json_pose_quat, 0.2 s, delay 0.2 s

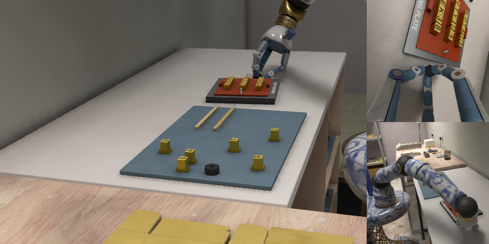R 490 -378 19, 33 51 -79, 94 -14 30, 14, tips 0 -15 145, 14 8 145, -13 8 145. Base. Camera 165 1185 395, 32 -90 -31, -94 -33 -3
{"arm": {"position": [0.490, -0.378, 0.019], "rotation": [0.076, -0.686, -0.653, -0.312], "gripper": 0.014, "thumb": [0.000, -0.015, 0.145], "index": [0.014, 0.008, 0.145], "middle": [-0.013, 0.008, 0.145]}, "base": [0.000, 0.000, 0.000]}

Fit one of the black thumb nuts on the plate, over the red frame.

{"arm": {"position": [0.490, -0.378, 0.020], "gripper": 0.015, "thumb": [0.000, -0.016, 0.145], "index": [0.015, 0.008, 0.145], "middle": [-0.014, 0.008, 0.145]}}
